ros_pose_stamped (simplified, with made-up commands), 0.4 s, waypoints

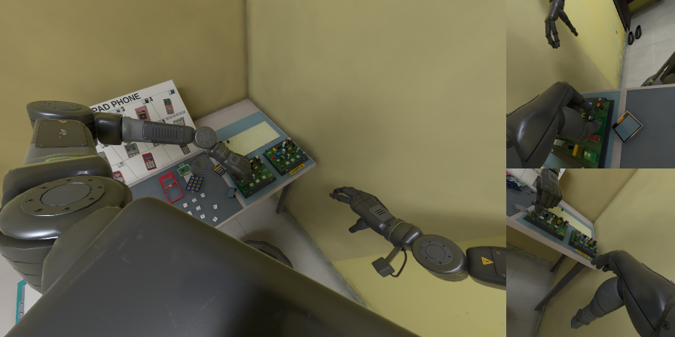R 330 -147 905, 19 23 -95, 63 72 30, 96, tips 15 -12 123, 21 106 124, 4 106 125, -13 107 122, -28 104 102. L 314 205 843, -1 -13 -99, -9 99 -13, 1, tips 16 -34 124, 16 -57 126, 7 -45 62, -10 -43 56, -22 -42 51. Base. Head 26 57. Camera 58 31 1424, 48 24 -85, 44 -90 0
right_pose: {position: {x: 0.3297, y: -0.1474, z: 0.9049}, orientation: {x: 0.347, y: 0.926, z: 0.142, w: 0.052}}
right_gripper: {position: 0.0960}
right_thumb: {thumb_x: 0.0150, thumb_y: -0.0120, thumb_z: 0.1231}
right_index: {index_x: 0.0211, index_y: 0.1057, index_z: 0.1242}
right_middle: {middle_x: 0.0040, middle_y: 0.1063, middle_z: 0.1253}
right_ring: {ring_x: -0.0125, ring_y: 0.1067, ring_z: 0.1216}
right_little: {little_x: -0.0281, little_y: 0.1044, little_z: 0.1022}
left_pose: {position: {x: 0.3137, y: 0.2055, z: 0.8428}, orientation: {x: 0.042, y: -0.997, z: 0.064, w: 0.006}}
left_gripper: {position: 0.0014}
left_thumb: {thumb_x: 0.0161, thumb_y: -0.0344, thumb_z: 0.1244}
left_index: {index_x: 0.0159, index_y: -0.0566, index_z: 0.1259}
left_middle: {middle_x: 0.0067, middle_y: -0.0449, middle_z: 0.0623}
left_ring: {ring_x: -0.0104, ring_y: -0.0429, ring_z: 0.0561}
left_little: {little_x: -0.0220, little_y: -0.0419, little_z: 0.0512}
base: {forward: 0.0000, left: 0.0000, turn_left: 0.000}
head: {pan: 0.450, tilt: 0.999}

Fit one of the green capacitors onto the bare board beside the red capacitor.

right_pose: {position: {x: 0.3294, y: -0.1475, z: 0.9051}, orientation: {x: 0.347, y: 0.926, z: 0.142, w: 0.052}}
left_pose: {position: {x: 0.3138, y: 0.2055, z: 0.8445}, orientation: {x: 0.042, y: -0.997, z: 0.064, w: 0.006}}
left_gripper: {position: 0.0000}
left_thumb: {thumb_x: 0.0171, thumb_y: -0.0399, thumb_z: 0.1224}
left_index: {index_x: 0.0170, index_y: -0.0511, index_z: 0.1239}
left_middle: {middle_x: 0.0067, middle_y: -0.0444, middle_z: 0.0649}
left_ring: {ring_x: -0.0104, ring_y: -0.0424, ring_z: 0.0576}
left_little: {little_x: -0.0210, little_y: -0.0409, little_z: 0.0527}
base: {forward: -0.0001, left: 0.0000, turn_left: 0.000}
